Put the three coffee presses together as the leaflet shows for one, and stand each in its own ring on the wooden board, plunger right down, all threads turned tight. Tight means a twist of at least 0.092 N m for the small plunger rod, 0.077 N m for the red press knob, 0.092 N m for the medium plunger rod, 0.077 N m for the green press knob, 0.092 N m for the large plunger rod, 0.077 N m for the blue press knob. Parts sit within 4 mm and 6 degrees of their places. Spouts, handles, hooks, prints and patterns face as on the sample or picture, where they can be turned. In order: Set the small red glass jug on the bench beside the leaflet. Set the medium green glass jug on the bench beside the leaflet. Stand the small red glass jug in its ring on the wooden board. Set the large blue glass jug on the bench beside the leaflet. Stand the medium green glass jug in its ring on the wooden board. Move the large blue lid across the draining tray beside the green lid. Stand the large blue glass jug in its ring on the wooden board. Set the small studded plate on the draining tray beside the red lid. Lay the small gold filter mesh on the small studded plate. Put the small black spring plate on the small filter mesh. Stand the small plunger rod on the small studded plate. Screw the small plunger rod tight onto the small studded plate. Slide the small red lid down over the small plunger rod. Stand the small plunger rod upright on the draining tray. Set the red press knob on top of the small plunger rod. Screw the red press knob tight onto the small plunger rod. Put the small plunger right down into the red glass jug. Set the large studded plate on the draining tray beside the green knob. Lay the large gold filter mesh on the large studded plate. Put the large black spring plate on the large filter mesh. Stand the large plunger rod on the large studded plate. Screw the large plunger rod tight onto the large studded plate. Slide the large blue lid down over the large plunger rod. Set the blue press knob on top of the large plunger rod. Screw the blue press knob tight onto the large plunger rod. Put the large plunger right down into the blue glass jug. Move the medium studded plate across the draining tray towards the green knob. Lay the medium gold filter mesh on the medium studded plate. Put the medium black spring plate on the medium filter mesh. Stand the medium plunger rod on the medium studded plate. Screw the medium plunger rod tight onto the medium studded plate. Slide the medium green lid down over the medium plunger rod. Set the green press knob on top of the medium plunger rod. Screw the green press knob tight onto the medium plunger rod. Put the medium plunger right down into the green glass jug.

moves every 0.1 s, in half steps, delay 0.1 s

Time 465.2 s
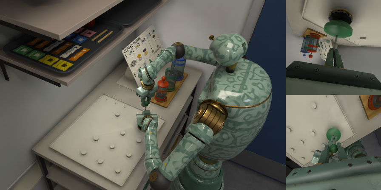C543 R517754501500600501583500556026e558701559 L517773503491547588401500489005e533747383

R500502497498614501500e499472498
R500504497498616501500
R500504497498614501500
R500504497498614501500
R500504497498614501500
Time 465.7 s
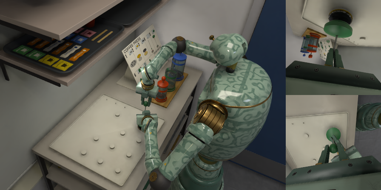C543 R517754501500600500590500457026e558691558 L517773503491547588401501489005e533747383

R500504497500614503500
R499504498501614502500
R499504498500614500500
R499504498500614500500
R500504500501614502500
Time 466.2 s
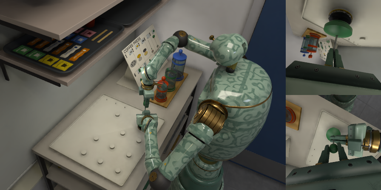C543 R517754500500600500508500400026e558680556 L517773503491548587401501489005e533747383

R500506500501614502500
R498506501501614502500
R498506501501616502500
R500506503501614502500
R500506503503606500500
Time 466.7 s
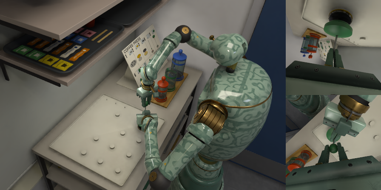C543 R517753500500600499418500443026e559670550 L517774503491548587401500489005e533747383

R500506503503568500500
R500506503503526500500
hold
hold
R501506502500498500510
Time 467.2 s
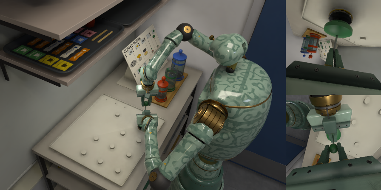C543 R517753500500600500402500481026e560665546 L517774503491548587401500489005e533747383

R502506503500498500509
R501502502500492500500
R500498500500452500500
R502498499500410500500
R500498500500390500500
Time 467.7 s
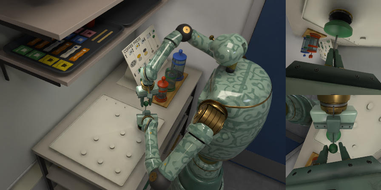C543 R517754500500600500409500459035e560667547 L517773503491547588401500489005e533747383

R500500500500386497500
R499500498500386497500
R499500498500384500500
R500498500500386500500
R501498502499386498500
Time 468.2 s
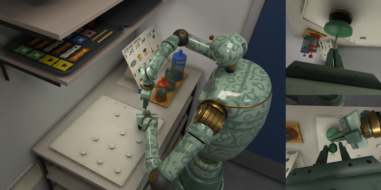C543 R517754500500600500489500401035e558678554 L517773503491547588401500489005e533747383

R502500499499386498500
R500500500500386500500
R500500500500386500500
R500498500502386499500
R500500497502386499500
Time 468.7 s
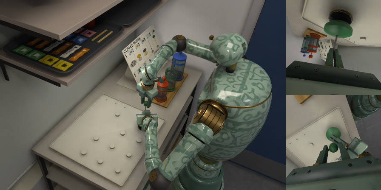C543 R517754500500600500580500440035e558689558 L517773503491547588401500489005e533747383

R500500497500386500500
R500500500500386500500
R501498502500386500500
R500498500500386500500
R500500500500386500500
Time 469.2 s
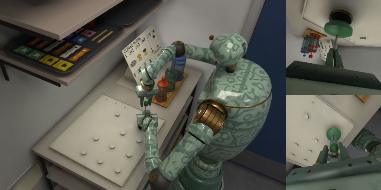C543 R517754500500600500592500539035e558698559 L517773503491548588401500489005e533747383

R500500500502384499500
R500500500502386499500
R500498500500386500500
R500498500500386500500
R500500500500386500500
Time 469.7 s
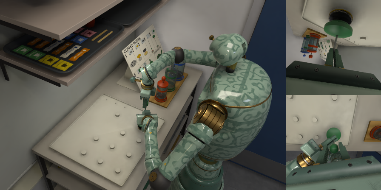C543 R517754500500600500512500599035e559707558 L517773503491547588401500489005e533747383

R499500498500386500500e504542486
R500500497500386500500
R502498499501386502500
R501498502501386502500
R500500500502394499500e506534482
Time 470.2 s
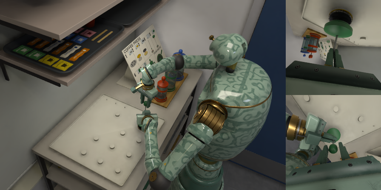C543 R517754500500600500420500560035e560717555 L517773503491547588401500489005e533747383

R500500500502432499500
hold
hold
R500500500500500500486
hold
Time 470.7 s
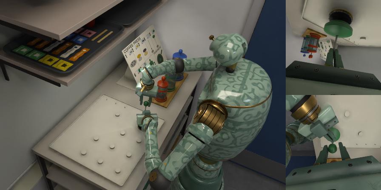C543 R517754500500600500403500524034e561722552 L517773503491547588401500489005e533747383

R498500501
hold
R498500501501508502493
R498500501500548503504
R498500501498590501500
R500500503498610501500e496468518
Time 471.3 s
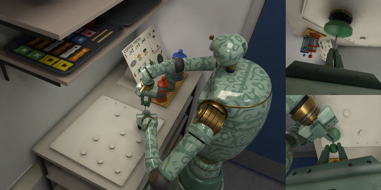C543 R517754500500600500407500536026e560720553 L517773503491547588401501489005e533747383

R500500500500616500500
R502500499500618500500
R502500499500616500500e496468511
R502500499498614501500
R502502499498614501500
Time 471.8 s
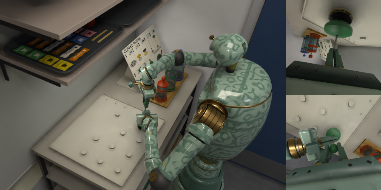C543 R517754500500600500483500599026e559711557 L517773503491547588401500489005e533747383

R502502499498614501500
R502502499498614501500
R502502496498614501500
R502502496498614501500
R502502496498616501500e498470497
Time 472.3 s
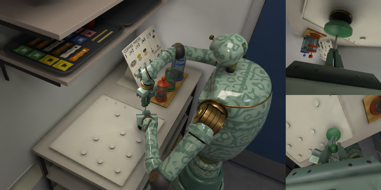C543 R517754501500600501576500565026e558701559 L517773503491547588401500489005e533747383

R500502497498614501500
R500504497498614501500
R500504497498614501500
R500504497498614501500
R500504497498614501500
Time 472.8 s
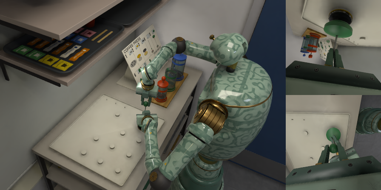C543 R517754501500600500594500466026e558691558 L517773503491547588401501489005e533747383

R499504498500614503500
R499504498501614502500
R499504498501614502500
R499504498501614502500
R500506500501614502500
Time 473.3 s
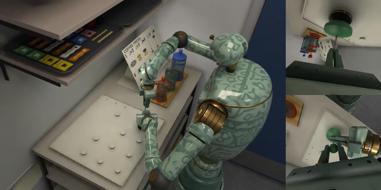C543 R517754500500600500518500402026e558681556 L517773503491548587401501489005e533747383

R498506501501614502500
R498506501501616502500
R498506501501616502500
R500506503501614502500
R500506503501606502500
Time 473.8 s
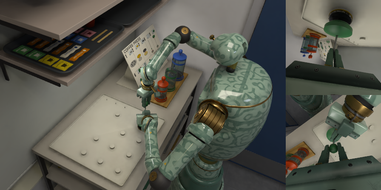C543 R517754500500600500424500435026e559670550 L517774503491548587401500489005e533747383

R500506503503568500500
hold
hold
hold
R501506502500500500510
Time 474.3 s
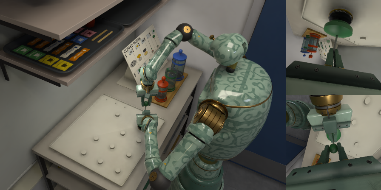C543 R517754500500600500402500480026e560665546 L517774503491547588401500489004e533747383

R501506502500500500509
hold
hold
R502498499500474500500
R500498500500430500500
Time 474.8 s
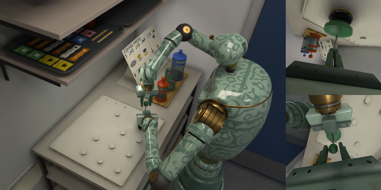C543 R517755500500600500402500481035e560666546 L517773503491547588401500489004e533747383

R500500500500398500500
R500500500500390500500
R502498499499388498500
R500498500499386498500
R500500500500386500500
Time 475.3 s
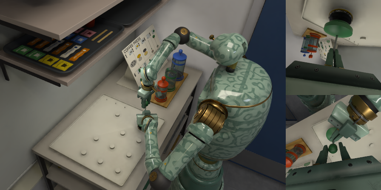C543 R517754500500600500448500414035e559674553 L517773503491547588401500489004e533747383

R500500500500388500500
R502498499502388499500
R500498500502388499500
R500500500500388500500
R500500500499386498500
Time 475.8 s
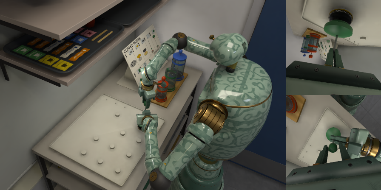C543 R517754500500600500547500412035e558685557 L517773503491547588401500489004e533747383

R500500500499386498500
R499498498500388500500
R500498500500388500500
R502500499500388500500
R500500500500386500500
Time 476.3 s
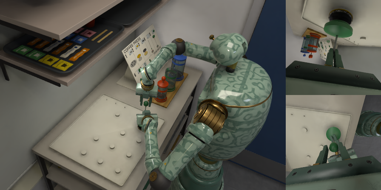C543 R517754500500600500600500495035e558695559 L517773503491547588401500489004e533747383

R500500500501386502500
R500500500501386502500
R502500499502388499500
R502498499502388499500
R500498500500386500500
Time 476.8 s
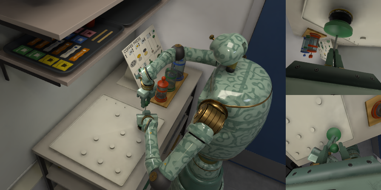C543 R517754500500600500555500583035e559704558 L517773503491547588401500489004e533747383

R500500500500386500500e504542492
R500500500500388500500
R500500500500388500500
R500498500503386500500
R502500499503388500500e505538483
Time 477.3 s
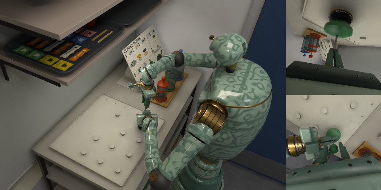C543 R517754500500600500456500590035e560714556 L517773503491547588401500489004e533747383

R502498499500388500500
R500500500500386500500
R500498500502386499500
R500500500502412499500
R500500500500456500500
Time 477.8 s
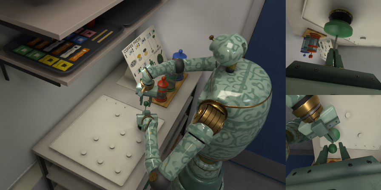C543 R517754500500600500400500508035e561723552 L517773503491547588401500489004e533747383

hold
hold
R500500500500502500486
hold
R498500501501500502500
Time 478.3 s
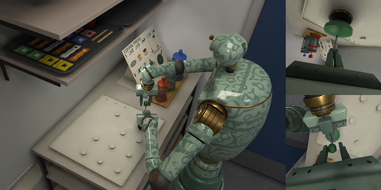C543 R517754500500600500401500489026e561724551 L517773503490547588401501489004e533747383

hold
R500500500501500502493
R498500501500500500504e501506494
hold
hold
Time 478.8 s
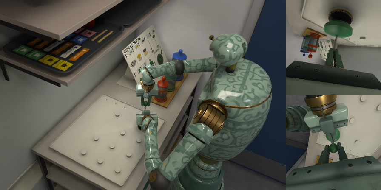C543 R517754500500600500401500489026e561725551 L517773503491547588401501489004e533747383

hold
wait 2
L503500500500500503540
L503500500500500503540
R499500498501502502500 L503500500500502503540
L503498500501502502540
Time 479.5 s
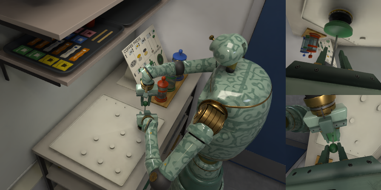C543 R517754500500600500401500489026e561725550 L517774503490547588401500489046e533748383

R500500500 L500500500500500500540
L500500500500500500534
hold
hold
R500494500
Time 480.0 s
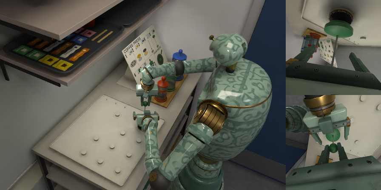C543 R517754500500600500401500489026e561725550 L517774503491547588401500490110e533747383

R500484500
R500468500
R502450499
R502434499
R503428500
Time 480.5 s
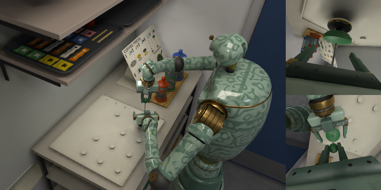C543 R517747500500600500401500489026e559719552 L517774503491547588401500490110e533747383

R501430502
R501434502
R502442499
R502458499
R502476499
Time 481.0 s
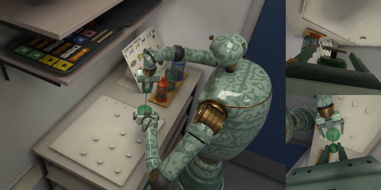C543 R517730500500600500401500490026e557702554 L517774503491547588401500490110e533747383

hold
hold
R500498500 L502498499500500500460
L502498499500500500460
L502500499500500500467
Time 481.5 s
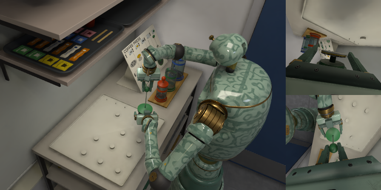C543 R517728500500600500401500490026e556699554 L517773503491547588401500490083e533747383

L501500502
hold
L500500500500500500492
L502500499
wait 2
R501498502500544500490e502488506
R501498502498590501500
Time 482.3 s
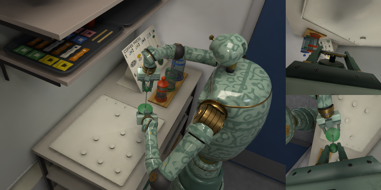C543 R517728500500600500400500492026e556699554 L517774503491547588401500490071e533747383

R500498500500612503500 L500498500
R502498499498616501500
R502498499498616501500e505458509
R503500500498614501500
R503500500500614500500
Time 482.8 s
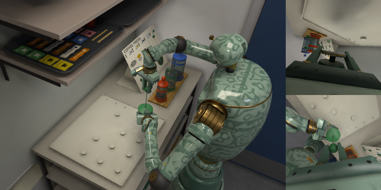C543 R517728500500600500440500580026e557690557 L518774503491547588400500490072e533747383

R503498500500614500500
R503500500500616500500
R503500500500616500500
R501500502501616502500
R501500502501616502500
